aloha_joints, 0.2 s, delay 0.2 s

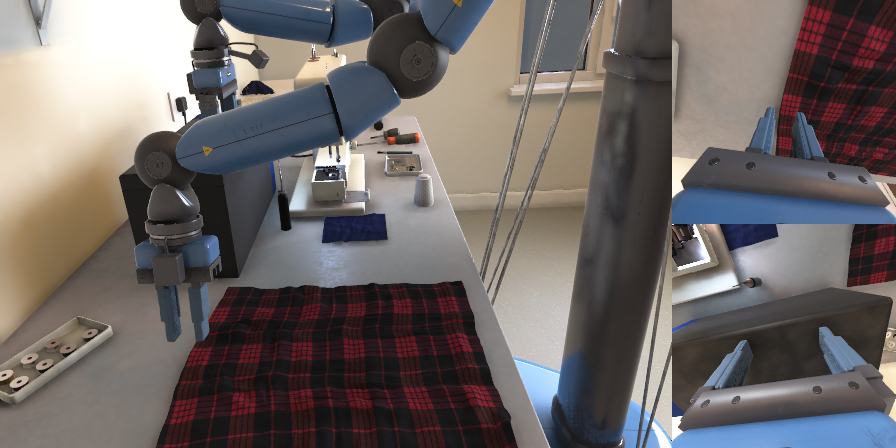R joints -22 38 65 0 -103 22, 606 1 218, 0 0 -100, 0 100 0, 94. L joints 11 29 49 -12 -76 84, 581 357 49, 0 20 -98, -100 -3 0, 27. Torso joints 765. Camera 312 901 449, 10 -90 -42, -99 -8 -6
[0.191, 0.505, 0.858, -0.202, -1.333, 1.458, 0.29, -0.391, 0.659, 1.141, 0.000, -1.801, 0.391, 1.00, 0.765]

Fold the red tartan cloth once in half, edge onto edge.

[0.191, 0.514, 0.786, -0.206, -1.272, 1.471, 0.29, -0.392, 0.659, 1.141, 0.000, -1.800, 0.391, 1.00, 0.765]
